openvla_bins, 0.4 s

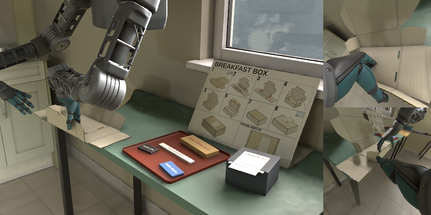R -623 1 1454, 18 76 62, 84 21 -50, 27, tips 56 104 74, 27 144 97, 4 147 109, -18 144 97. L -345 68 1310, -1 100 9, -2 9 -100, 96, tips 16 8 123, 21 -104 125, 4 -107 125, -13 -107 122. Base. Camera 1330, 0 -94 -33

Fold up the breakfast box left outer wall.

145 139 117 172 150 98 74 128 128 128 128 128 128 128 131 125 128 128 128 128 128 128 128 128 128 255 128 128 128 128 128 128 128 128 128 128 128 128 128 128 128
